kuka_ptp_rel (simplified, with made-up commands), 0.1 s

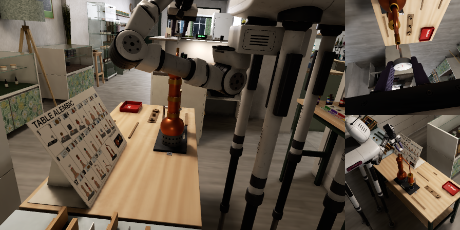R joints -28 99 26 130 58 99 143, 432 -205 505, 11 -57 -82, 98 18 1, 35. Torso joints 667. Base. Camera 387 799 511, 4 -94 -35, -100 -7 6

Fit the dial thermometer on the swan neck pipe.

PTP_REL {A1 -0.05, A2 -0.24, A3 0.11, A4 0.46, A5 0.09, A6 -0.16, A7 -0.17}
GRIP(30.6)
